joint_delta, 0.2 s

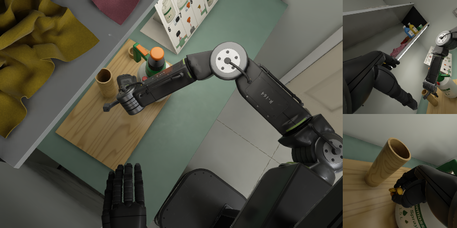R joints 95 16 -123 77 62 -69 114, 626 -121 107, 2 0 -100, 78 -62 2, 10, tips 13 28 104, 20 52 105, 5 51 105, -8 34 50, -18 34 45. L joints 135 76 -86 135 109 -46 25, 361 122 537, 37 -44 -82, -53 63 -57, 81, tips 13 10 103, 18 -89 104, 3 -90 105, -11 -90 102, -24 -88 86. Torso joints 776. Base. Camera 347 113 1039, 10 -28 -96, -80 -60 9

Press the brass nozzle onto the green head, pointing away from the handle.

R607594501647500558367490t501518493i498491497m500490496r500501498l500500499 L501499501498502498500500 T499 B500500500
